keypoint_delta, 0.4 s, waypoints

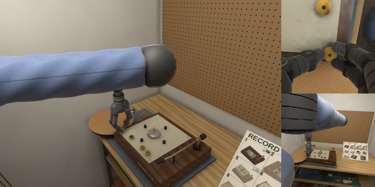R -138 664 868, 0 100 0, -82 0 -58, 11, tips 0 -18 176, 15 15 178, -15 16 178. Base. Camera 796, -2 47 88, 100 5 0

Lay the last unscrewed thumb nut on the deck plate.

R524495487491501493509501506t500512495i500491497m500491497 B500500500
